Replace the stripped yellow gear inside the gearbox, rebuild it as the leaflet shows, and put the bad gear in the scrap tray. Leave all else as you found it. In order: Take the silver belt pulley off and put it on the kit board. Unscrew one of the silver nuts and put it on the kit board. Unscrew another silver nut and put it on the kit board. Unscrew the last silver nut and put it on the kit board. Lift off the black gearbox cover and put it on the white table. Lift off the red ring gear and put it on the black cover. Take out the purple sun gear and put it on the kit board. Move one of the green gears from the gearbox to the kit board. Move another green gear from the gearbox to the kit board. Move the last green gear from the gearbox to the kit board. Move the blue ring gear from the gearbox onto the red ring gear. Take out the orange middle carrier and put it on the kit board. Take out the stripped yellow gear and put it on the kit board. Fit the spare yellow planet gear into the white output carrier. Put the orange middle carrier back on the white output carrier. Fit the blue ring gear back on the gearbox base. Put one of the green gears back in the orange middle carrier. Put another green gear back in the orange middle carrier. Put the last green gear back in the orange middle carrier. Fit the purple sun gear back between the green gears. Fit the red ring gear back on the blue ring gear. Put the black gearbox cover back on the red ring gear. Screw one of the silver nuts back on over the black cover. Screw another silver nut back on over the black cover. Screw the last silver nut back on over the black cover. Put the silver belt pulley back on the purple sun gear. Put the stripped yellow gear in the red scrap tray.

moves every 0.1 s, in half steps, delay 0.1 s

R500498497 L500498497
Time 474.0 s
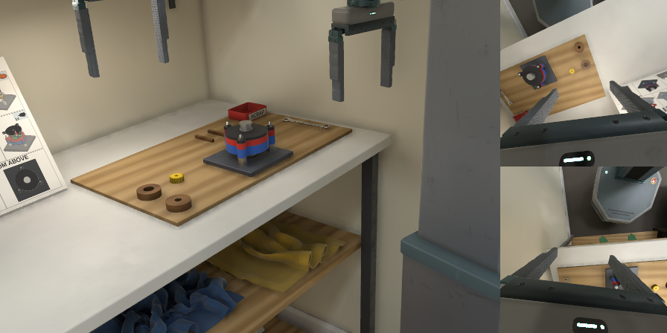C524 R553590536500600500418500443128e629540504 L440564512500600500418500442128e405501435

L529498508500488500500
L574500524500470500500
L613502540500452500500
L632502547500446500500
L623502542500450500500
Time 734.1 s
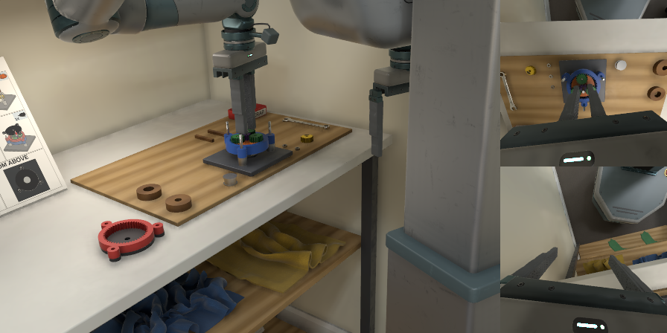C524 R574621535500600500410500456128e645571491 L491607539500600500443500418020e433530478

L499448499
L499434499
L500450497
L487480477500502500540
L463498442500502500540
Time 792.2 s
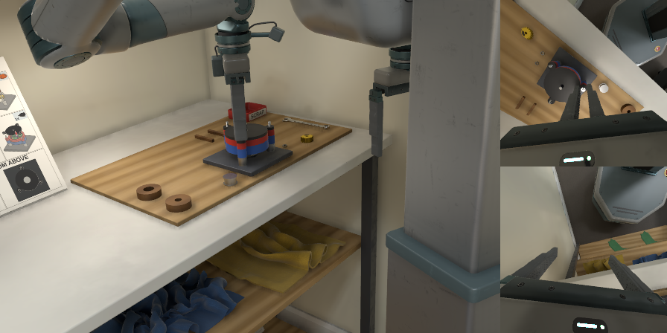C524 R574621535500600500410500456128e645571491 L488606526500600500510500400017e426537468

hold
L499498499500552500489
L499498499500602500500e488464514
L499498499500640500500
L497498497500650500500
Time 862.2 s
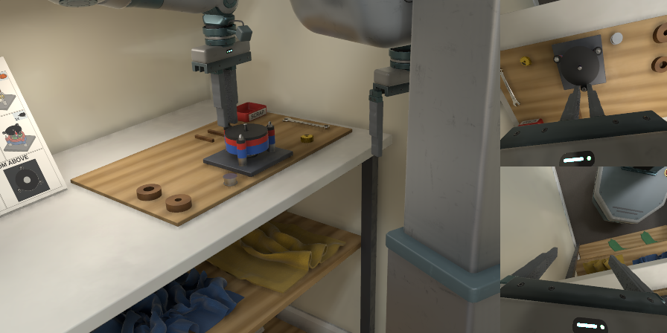C524 R574621535500600500410500456128e645571491 L481606548500600500438500421017e431517482

L499498499500354500500
L500500497500382500500e505520493
L500498497500428500500
hold
hold
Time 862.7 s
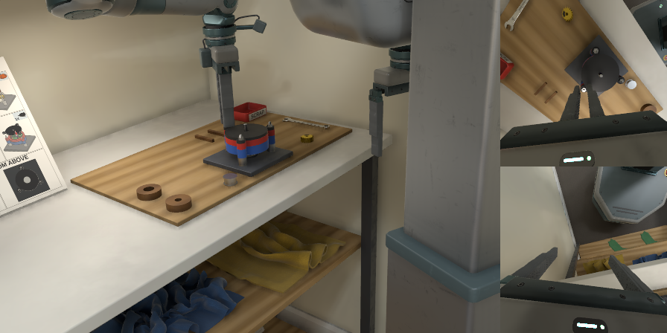C524 R574621535500600500410500456128e645571491 L481606548500600500526500403017e431521481

hold
L499498499503508500489
L499498499503548500500
L499498499501594499500
L499498499500630500500e501478510
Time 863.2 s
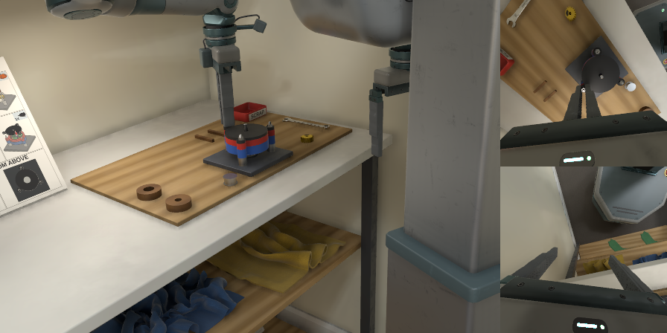C524 R574621535500600500410500456128e645571491 L481606548500600500522500403009e431521481

L499498499500642500500
L499498499501646501500
L499498499500646500500e504478510
L499498499500646500500
L499498499500646500500
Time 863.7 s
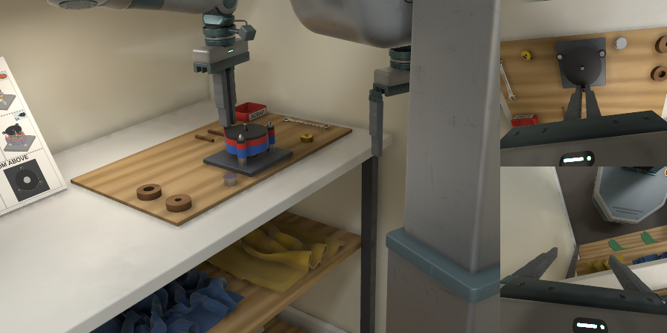C524 R574621535500600500410500456128e645571491 L481606548500600500431500428009e431517482

L499498499501646501500e505484509
L500498500503648500500
L500498500501648499500e505484509
L500498500501648499500
L500498500500646500500e505482509
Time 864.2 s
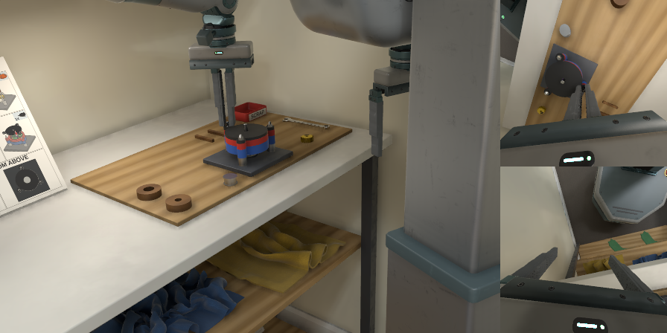C524 R574621535500600500410500456128e645571491 L481606548500600499404500526009e431513483

L500498500501646501500
L500498500501646501500
L501498499501646499500e505490506
L501498499501646499500
L501498499501646499500
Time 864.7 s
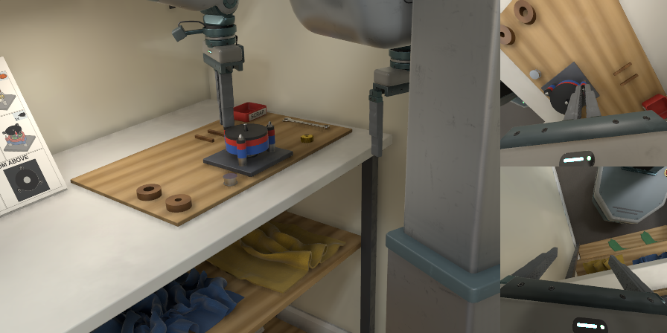C524 R574621535500600500410500456128e645571491 L481606548499600499476501597009e432510485

L501498499501646499500e504488507
L501498499500648500500
L500500497500648500500
L500500497500646500500
L500500497500646500500e503490503
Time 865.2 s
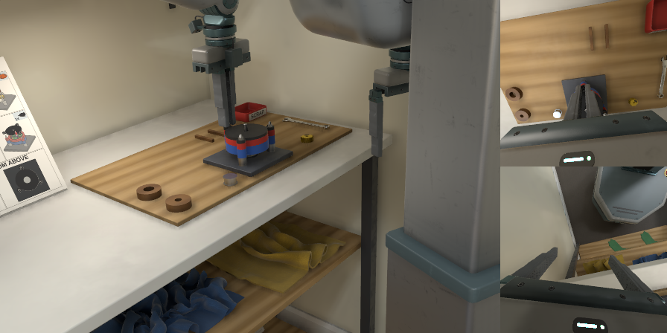C524 R574621535500600500410500456128e645571491 L481606548499600500574501567009e432508486

L500500497500646500500
L500500497500640500500
L500500497500570500500
L500498497499478499514e503504500
L500498497500400497508
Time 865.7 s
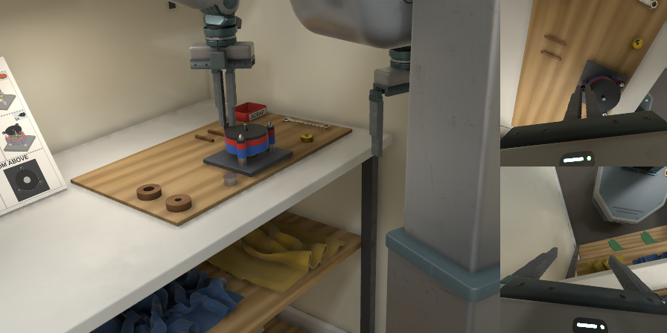C524 R574621535500600500410500456128e645571491 L481606548499600500597501476009e432506486

L499498499501364499500
L497498497500354500500e501510499
L499498496500352500500
L499498496500352500500
L500498497500354500500e501510499
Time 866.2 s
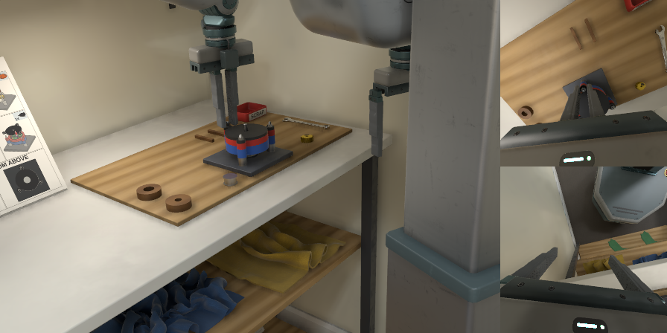C524 R574621535500600500410500456128e645571491 L481606548500600500581500559017e432507486

L499498499500354500500
L499498499500354500500
L500498497500354500500e503514497
L499498496500354500500
L497498497500354500500
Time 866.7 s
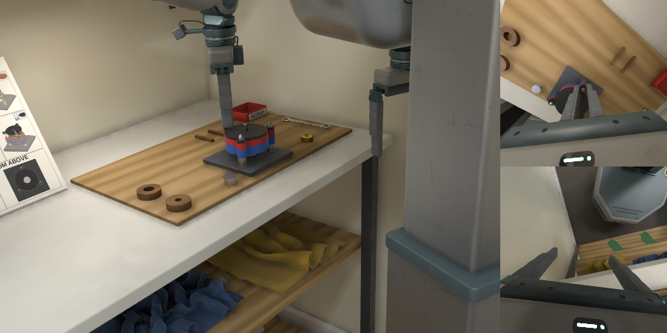C524 R574621535500600500410500456128e645571491 L481606548500600500487500599017e431510485

L499500496500352500500e503516497
L499498499500352500500
L500498497500354500500
L500498497500354500500e503516497
L500498497500354500500
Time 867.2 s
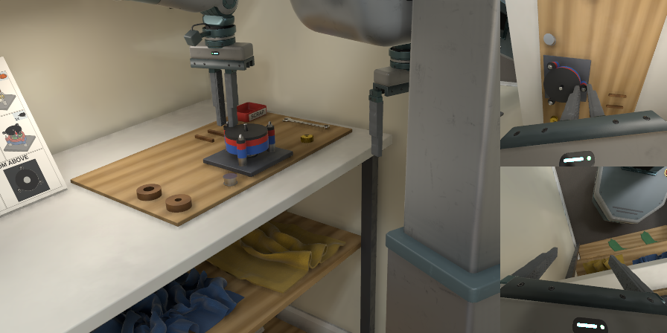C524 R574621535500600500410500456128e645570491 L481606548500600500407500536017e431513483

L499498499500354500500e503514497
L500498497500354500500
L500498497500354500500
L500498497500354500500e503520494
L499498499500354500500
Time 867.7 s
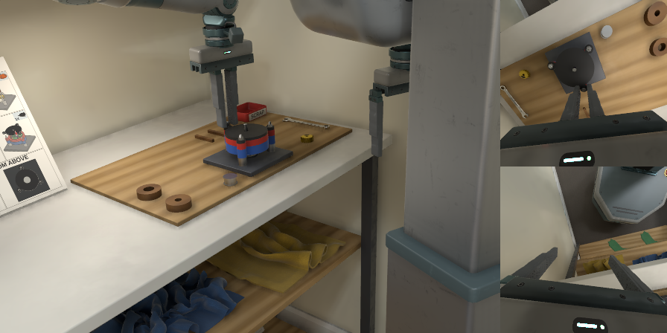C524 R574621535500600500410500456128e645571491 L481606548500600500423500436017e431516482

L499498499501354499500e502518496
L500498497501354499500
L499498496500382500500
L500498497500428500500
hold
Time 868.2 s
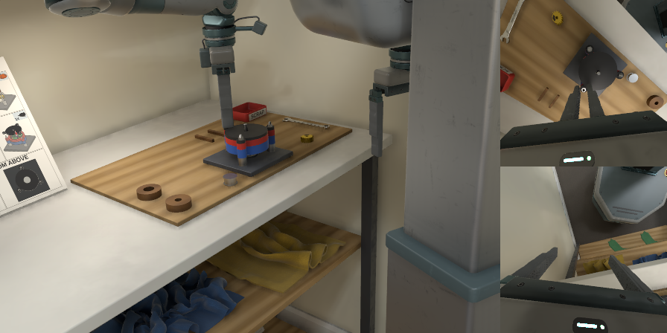C524 R574621535500600500410500456128e645571491 L481606548500600500516500401017e431521481

hold
hold
L500498497500508500489
L499498496500548500500
L500498497500594500500e501482507
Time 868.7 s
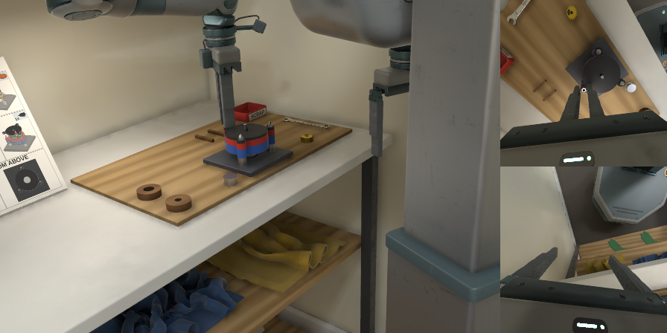C524 R574621535500600500410500456128e645571491 L481606548500600500528500404017e431522481

L499498499501630499500
L499498499501642499500
L499498499500646500500e502478509
L499498499501646501500
L499498499501646501500
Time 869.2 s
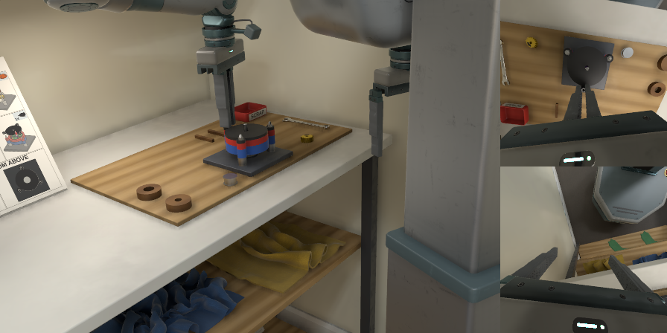C524 R574621535500600500410500456128e645571491 L481606548501600500447500415009e431518482

L499498499501646501500e504480510
L499498499500646500500
L499496499500646500500
L499496499500646500500e505482509
L500496500501648499500
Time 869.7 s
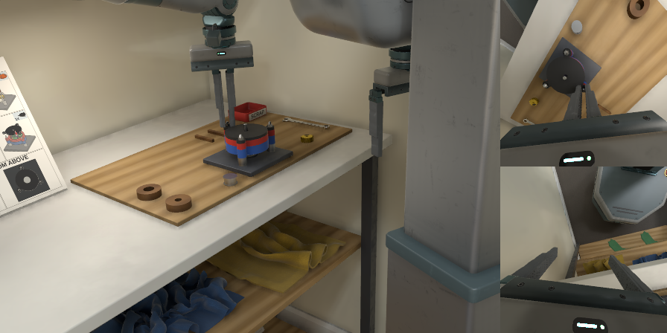C524 R574621535500600500410500456128e645571491 L481606548500600499400500505009e431514483

L500496500501648499500
L500496500501646499500e504486507
L500496500500646500500
L501496499501646501500
L501496499501646499500e503486506
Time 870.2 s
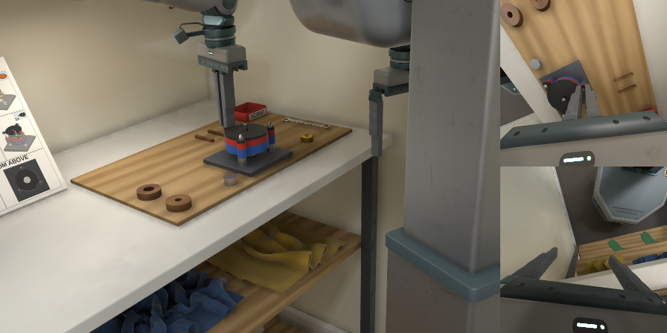C524 R574621535500600500410500456128e645571491 L481606548500600499456501590009e432511485

L501496499501646499500
L500496497501646499500
L500496497501648499500
L500496497501648499500e504492504
L500496497500646500500
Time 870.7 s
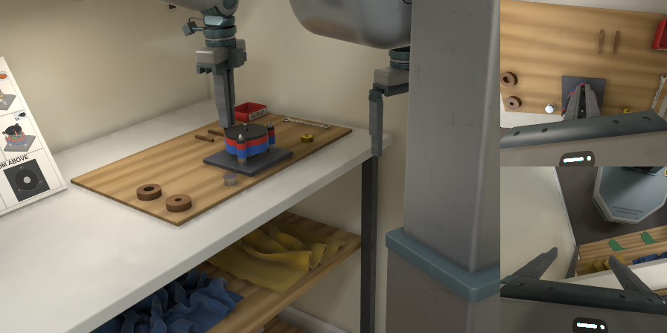C524 R574621535500600500410500456128e645571491 L481606548500600500558500582009e432508485

L500496497500646500500
L500496497500646500500e504490504
L500496497500640500500
L500496497500570500500
L500496497500478500508
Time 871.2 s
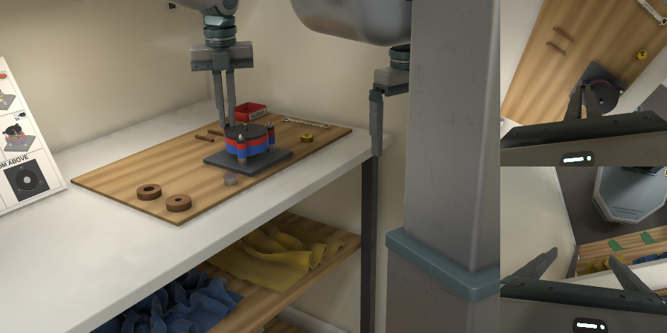C524 R574621535500600500410500456128e645570491 L481606548500600500599500489009e432506486

L500496497500400500500e501506499
L500496497501364499500
L497498497500354500500e501508499
L497500497500352500500
L497500497500354500500e503510500
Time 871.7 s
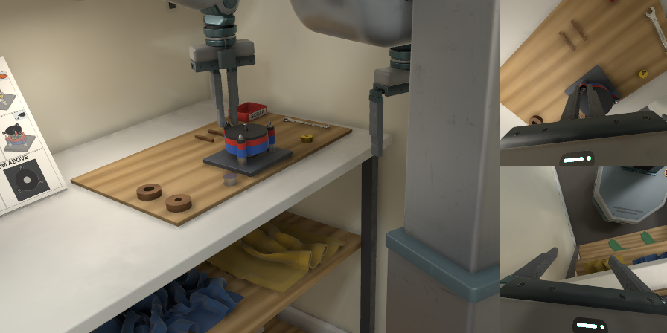C524 R574621535500600500410500456128e645571491 L481606548500600500592500540017e432507486

L500500497500354500500
L500498497500354500500
L500496497500352500500e501510499
L497498497500354500500
L499498499500354500500
